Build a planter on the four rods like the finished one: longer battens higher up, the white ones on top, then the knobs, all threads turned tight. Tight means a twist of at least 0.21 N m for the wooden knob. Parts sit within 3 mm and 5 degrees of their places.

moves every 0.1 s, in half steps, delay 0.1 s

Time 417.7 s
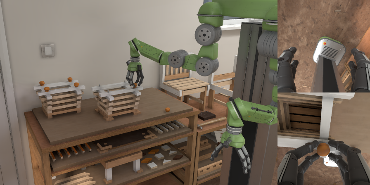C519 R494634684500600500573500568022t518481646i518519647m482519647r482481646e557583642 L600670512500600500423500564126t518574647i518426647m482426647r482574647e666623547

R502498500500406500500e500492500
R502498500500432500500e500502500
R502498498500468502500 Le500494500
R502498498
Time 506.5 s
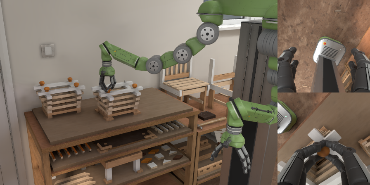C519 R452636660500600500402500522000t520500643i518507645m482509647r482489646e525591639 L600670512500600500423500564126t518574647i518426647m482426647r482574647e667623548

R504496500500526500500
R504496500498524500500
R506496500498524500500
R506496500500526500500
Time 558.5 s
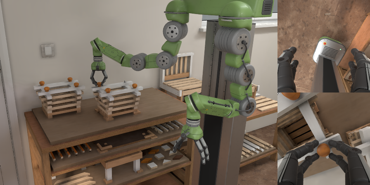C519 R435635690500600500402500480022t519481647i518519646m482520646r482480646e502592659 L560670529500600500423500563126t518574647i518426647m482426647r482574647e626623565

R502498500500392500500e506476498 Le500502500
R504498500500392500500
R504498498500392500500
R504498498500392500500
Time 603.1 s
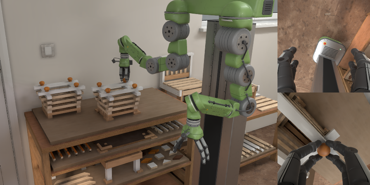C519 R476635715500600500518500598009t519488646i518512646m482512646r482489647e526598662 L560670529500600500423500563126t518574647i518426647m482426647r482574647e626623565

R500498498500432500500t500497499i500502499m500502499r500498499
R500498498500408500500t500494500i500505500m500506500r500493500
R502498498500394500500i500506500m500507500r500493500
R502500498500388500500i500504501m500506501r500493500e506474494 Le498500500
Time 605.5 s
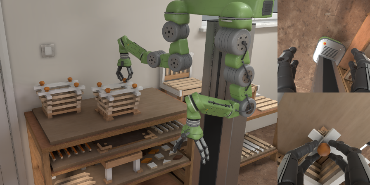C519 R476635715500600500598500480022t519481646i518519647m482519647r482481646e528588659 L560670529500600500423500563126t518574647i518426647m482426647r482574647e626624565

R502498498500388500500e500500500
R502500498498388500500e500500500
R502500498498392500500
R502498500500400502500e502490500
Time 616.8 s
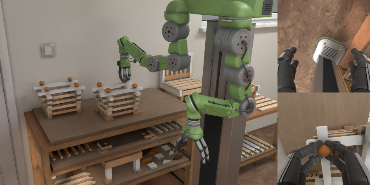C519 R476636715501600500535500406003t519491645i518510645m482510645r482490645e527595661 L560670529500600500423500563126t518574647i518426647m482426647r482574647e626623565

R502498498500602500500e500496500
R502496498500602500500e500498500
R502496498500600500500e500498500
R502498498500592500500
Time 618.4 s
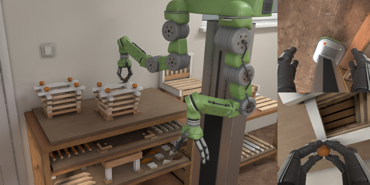C519 R476636715500600500403500476003t519491645i518510645m482510645r482490645e527596661 L560670529500600500423500563126t518574647i518426647m482426647r482574647e626623565

R502496498500524500500
R502496498500524500500i501484492m501484492r501518491
R502496498500524500500
R502496498500524502500
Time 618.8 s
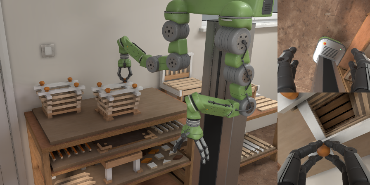C519 R476636715501600500400501491003t519491645i518510645m482510645r482490645e527596661 L560670529500600500423500563126t518574647i518426647m482426647r482574647e626623565

R502496498500524502500e500500500
R502496498500524500500
R502498498500524500500e500490500 Le500500500
R502496498500524500500
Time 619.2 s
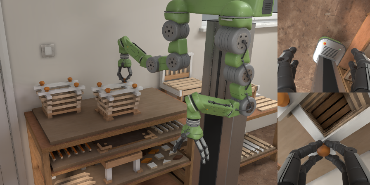C519 R476636715500600500401500511003t519491645i518509645m482510645r482490645e527596661 L560670529500600500423500563126t518574647i518426647m482426647r482574647e626623565

R502496498500526500500i501484492m501484492r501518491
R500496498500526500500i501484492m501484492r501517491
R500496498500524500500i501484492m501484492r501518491
R502496498500518500500i501484492m501484492r501518491
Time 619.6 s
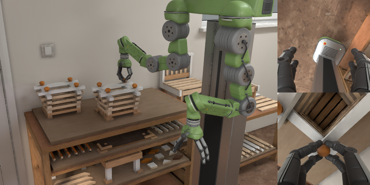C519 R476636715500600500404500528003t519490645i518509645m482510645r482490645e527596661 L560670529500600500423500563126t518574647i518426647m482426647r482574647e626623565

R502496498500512500500i501484492m501484492r501518491
R502496498500508500500i501484492m501484492r501518491e502494500
R502496498500508500500t498510495i501484492m501484492r501518491e502492498 Le500504500
R502496498500510502500i501484492m501484492r501518491e502494500
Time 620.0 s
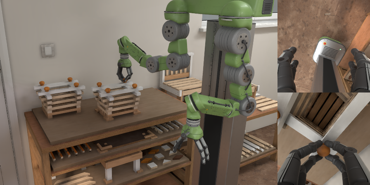C519 R476636715500600500407501537003t519490645i518509645m482510645r482490645e527596661 L560670529500600500423500563126t518574647i518426647m482426647r482574647e626622565

R502496498500510502500i501484492m501484492r501518491
R500496498500510500500i501484492m501483492r501517491
R500496498500510500500i502484492m501483492r501517491
R500496498500510500500i502484492m501483492r501517491
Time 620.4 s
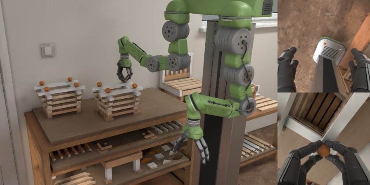C519 R476636715500600500410500543003t519490645i518509645m482510645r482490645e527595661 L560670529500600500423500563126t518574647i518426647m482426647r482574647e626623565

R500496498500508500500i502484492m502484492r502517491
R502496498500508500500i502484492m502484492r502517491
R502496498500510500500i502484492m502484492r502518491
R502496498500516500500i502484492m502483492r502517491
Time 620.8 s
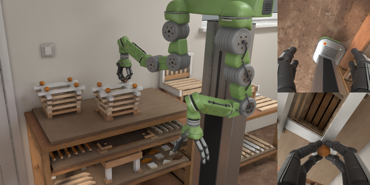C519 R476636715500600500412500547003t519490645i518509645m482510645r482490645e527595661 L560670529500600500423500563126t518574647i518426647m482426647r482574647e626623565

R502496498500522502500i502484492m502483492r502517491
R500496498500526502500i502484493m502483492r502517492e500500500
R500496498500526500500i502484493m502483492r502517492
R500496498500526500500i502485492m502483492r502517491e500496500
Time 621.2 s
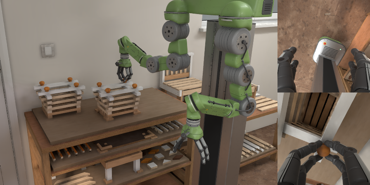C519 R476636715500600500419500559003t519490645i518509645m482510645r482490645e527596661 L560670529500600500423500563126t518574647i518426647m482426647r482574647e626623565

R500498498500526500500i502485492m502483492r502518491
R502498498500524500500i502485492m502484492r502518491
R502496498500524500500i502485493m502484492r502518491
R500496498500526500500i502485492m502483492r502517491e500496500 Le500502500
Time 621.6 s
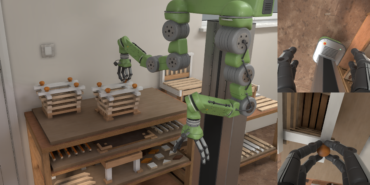C519 R476636715500600500429500571003t519490645i518509645m482510645r482490645e527596661 L560670529500600500423500563126t518574647i518426647m482426647r482574647e626623565

R502498498500526500500i502485493m502483492r502517491
R502496498500524500500i502485493m502484492r502518491
R500496498500526500500i502485493m502483492r502517492
R500498498500526500500i502485493m502483492r502517491e502500498
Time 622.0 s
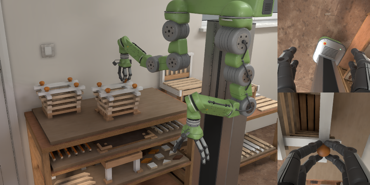C519 R476636715500600499444501583003t519490645i518509645m482510645r482490645e527596661 L560670529500600500423500563126t518574647i518426647m482426647r482574647e626623565

R502498498500524500500i502485493m502484492r502518491
R502498498500524500500i502485493m502483492r502518491
R502498498500524500500i502485493m502483492r502517491
R502498498500520500500i502485493m502483492r502517491
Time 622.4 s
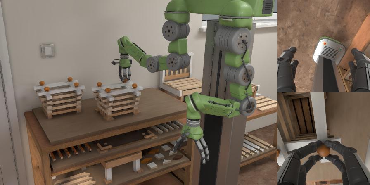C519 R476636715500600499459501591003t519490645i518509645m482510645r482490645e527596661 L560670529500600500423500563126t518574647i518426647m482426647r482574647e627622565

R502498498502514500500i502485493m502483492r502517491
R502496498502510500500i502485493m502483492r502517491
R500496498500510500500i502485493m502483492r502517492
R500498498500512500500i502485493m502483492r502517492
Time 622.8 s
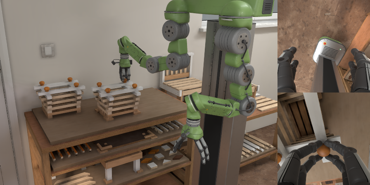C519 R476636715500600500468500595003t519490645i518509645m482510645r482490645e527597661 L560670529500600500423500563126t518574647i518426647m482426647r482574647e626623565

R502498498500512502500i502485493m502483492r502517492
R502496498500516500500i502485493m502483492r502517492
R500498498500522500500i502485493m502483492r502517492
R500498498500526500500i502485493m502483492r502517492
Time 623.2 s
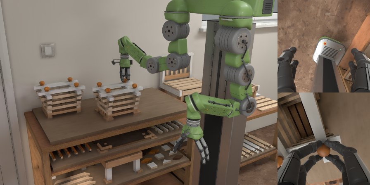C519 R476636715500600500474500597003t519490645i518509645m482510645r482490645e527597661 L560670529500600500423500563126t518574647i518426647m482426647r482574647e626622565

R500498498500526500500i502485493m502483492r502517492
R500498498500520500500i502485493m502483492r502517492
R500498498500514500500i502485493m502483492r502517492
R500498498500510500500i502485493m502483492r502517492
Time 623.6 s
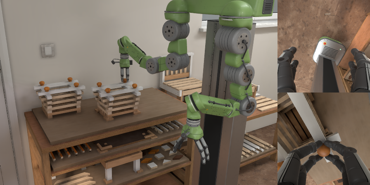C519 R476636715500600500491500600003t518490645i518509645m482510645r482490645e526598662 L560670529500600500423500563126t518574647i518426647m482426647r482574647e627622565

R500498498500510502500t499511495i502485493m501483491r502517491
R500498498500512502500i502485493m501483491r502517491
R500498498500510500500i502485493m501483492r501517492
R500498498500510500500i502485493m501483492r501517492
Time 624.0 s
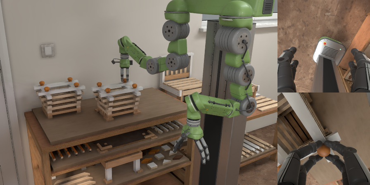C519 R476636715499600500496500600003t519490645i518509645m482510645r482490645e526599662 L560670529500600500423500563126t518574647i518426647m482426647r482574647e627623565

R500498498500510500500i502485493m501483492r501517492
R500498498500512500500i502485493m501483492r501517492
R500498498500512500500i502485493m501483492r501517492
R500498498500510500500i502485493m501483492r501517492
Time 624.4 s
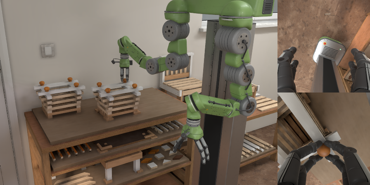C519 R476636715500600500503500600003t519490645i518509645m482510645r482490645e526599662 L560670529500600500423500563126t518574647i518426647m482426647r482574647e627622565

R500498498500510500500i502485493m501483492r501517492
Ri502485493m501483492r501517492
Ri501485493m501483492r501517492
Ri501485493m501483492r501517492
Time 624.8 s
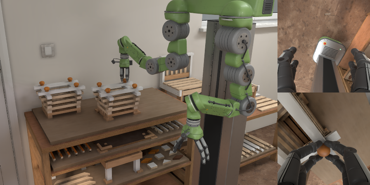C519 R476636715500600500507500600003t519490645i518509645m482510645r482490645e526599662 L560670529500600500423500563126t518574647i518426647m482426647r482574647e627623565

Ri501485493m501483492r501517492
Rt499508496i501489495m501487494r501513494
Rt500503499i500496498m500495498r500505498
Rt500499500i500501500m500501500r500499500
Rt500499500i500501500m500501500
Rt500498500i500502500m500501500r500498500
Rt500498500i500502500m500501500r500498500
Rt500494500i500507500m500505500r500493500
Rt500485500i500515500m500514500r500485500
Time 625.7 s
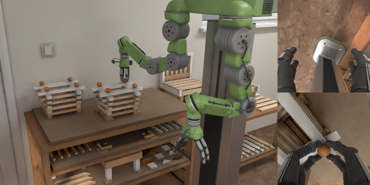C519 R476636714500600500508500600008t519487645i518512646m482513645r482488646e526599662 L560670529500600500423500563126t518574647i518426647m482426647r482574647e627622565

Rt500484501i500522500m500521500r500479500
Ri500515501m500515501r500485501
Ri500507501m500507501r500493501
Rm500500501r500500501
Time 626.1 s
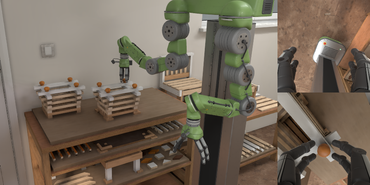C519 R476636714500600500509500600043t519471646i518530646m482530646r482470646e526599662 L560670529500600500423500563126t518574647i518426647m482426647r482574647e626623565

R504494498
R502476498r500501500
R500454498
R496440494
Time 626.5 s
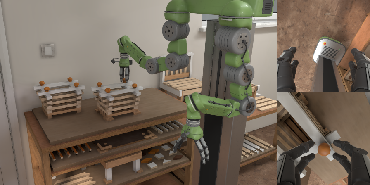C519 R476634715500600500509500600045t519470646i518531647m482531647r482469647e526598662 L560670529500600500423500563126t518574647i518426647m482426647r482574647e627623565

R488436486
R465446469
R445462454
R430472444
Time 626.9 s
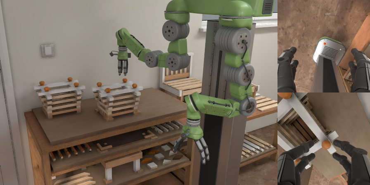C519 R472622711500600500509500600045t519470646i518531647m482530647r482469647e524587662 L560670529500600500423500563126t518574647i518426647m482426647r482574647e627622565

R424476438
R420476434
R422474434
R430476442500498502500
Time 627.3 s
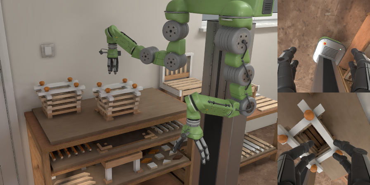C519 R458617700500600500509500600045t519470646i518531647m482530647r482469647e516581659 L560670529500600500423500563126t518574647i518426647m482426647r482574647e627622565

R459484467
R488492488
hold
hold
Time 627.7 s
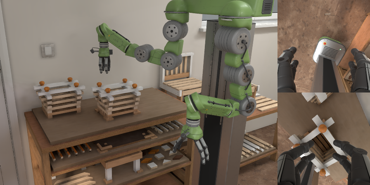C519 R445613691500600500508500600045t519470646i518531647m482530647r482469647e509578657 L560670529500600500423500563126t518574647i518426647m482426647r482574647e627622565

hold
hold
hold
R504500500
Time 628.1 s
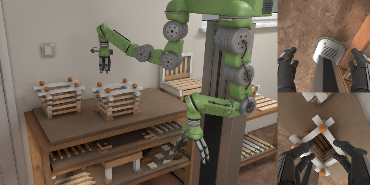C519 R446613691500600500508500600045t519470646i518531647m482530647r482469647e509579657 L560670529500600500423500563126t518574647i518426647m482426647r482574647e627622565

hold
hold
hold
R501498478500492500500
R499500452500484500500
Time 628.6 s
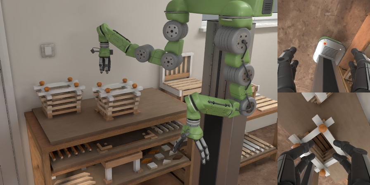C519 R446613691500600500508500600045t519470646i518531647m482530647r482469647e510579657 L560670529500600500423500563126t518574647i518426647m482426647r482574647e627623565

R496502424500476500500
R495502406500470500500
R493502398500468500500
R493504398500468500500
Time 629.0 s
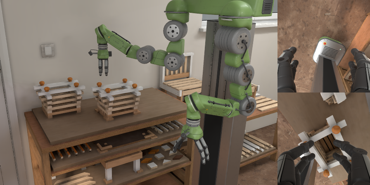C519 R445614676500600500491500600045t519470646i518531647m482530647r482469647e512580650 L560670529500600500423500563126t518574647i518426647m482426647r482574647e626623565

R493506398498466500500
R491504400498466500500
R491504398498468500500
R493504398498468500500
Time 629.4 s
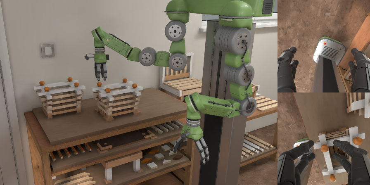C519 R443615657500600500469500595045t519470646i518531647m482530647r482469647e513581642 L560670529500600500423500563126t518574647i518426647m482426647r482574647e627623565

R495504398500466500500
R493504398500466500500
R493504400498468500500
R493504404498470500500
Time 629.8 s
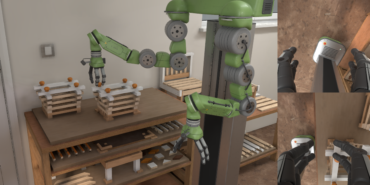C519 R441617632500600501444499583045t519470646i518531647m482530647r482469647e512582634 L560670529500600500423500563126t518574647i518426647m482426647r482574647e627623565

R494502422498474500500
R496500446498482500500
R499500474498490502500
R502498492
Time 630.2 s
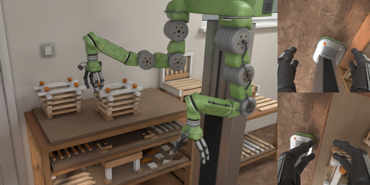C519 R439618615501600501429500571045t519470646i518531647m482530647r482469647e509582628 L560670529500600500423500563126t518574647i518426647m482426647r482574647e627622565

hold
R504498502
hold
hold
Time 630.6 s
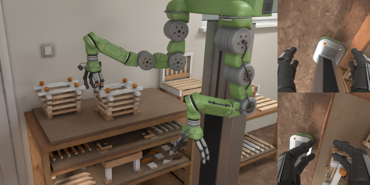C519 R439617614500600500428500570045t519470646i518531647m482530647r482469647e510583628 L560670529500600500423500563126t518574647i518426647m482426647r482574647e627622565

hold
hold
hold
hold
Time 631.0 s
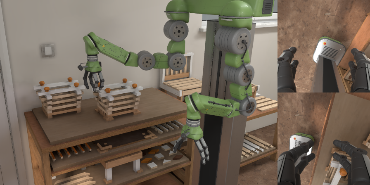C519 R439618614500600500428500570045t519470646i518531647m482530647r482469647e510583628 L560670529500600500423500563126t518574647i518426647m482426647r482574647e627622565

hold
hold
hold
hold
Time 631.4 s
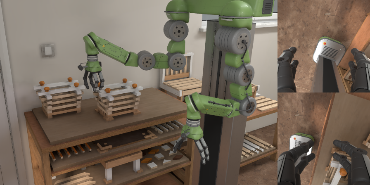C519 R439618614500600500428500570045t519470646i518531647m482530647r482469647e510583628 L560670529500600500423500563126t518574647i518426647m482426647r482574647e627622565

done
